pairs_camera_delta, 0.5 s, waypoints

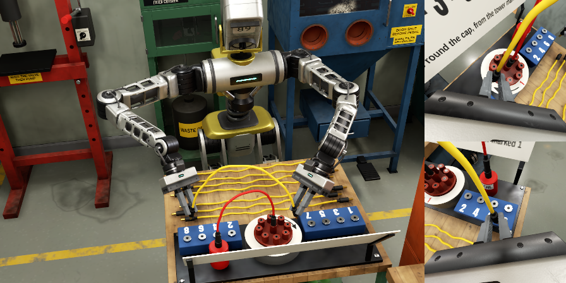R -66 208 1527, 36 93 -9, -82 27 -51, 14. L 245 196 1463, -47 88 9, -60 -39 70, 14. Base. Camera 1168, -6 -81 -58

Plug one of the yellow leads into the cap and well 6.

R: position x=+29 y=+36 z=-31 rotation rx=-5.9 ry=+13.5 rz=-5.1 grip=-14 | L: position x=-54 y=+39 z=-25 rotation rx=-5.6 ry=-9.8 rz=+7.5 grip=-14
